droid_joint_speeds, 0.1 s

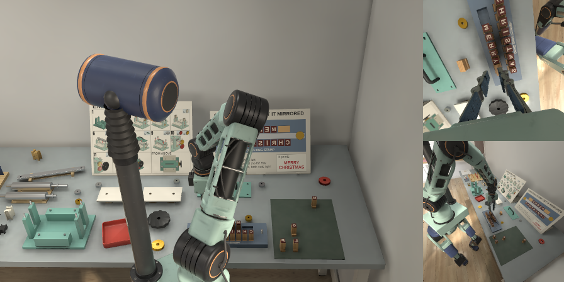R joints -23 34 47 122 -39 40 -52, 217 356 888, 0 1 -100, -53 -85 -1, 26. Torso joints 357. Base. Camera -286 -713 2015, 37 73 -58, 88 -47 -4

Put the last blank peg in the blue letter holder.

[-0.15, 0.41, -0.19, -0.80, 0.02, 0.41, -0.08, 0.81, 0.000, 0.000, 0.000, 0.00]
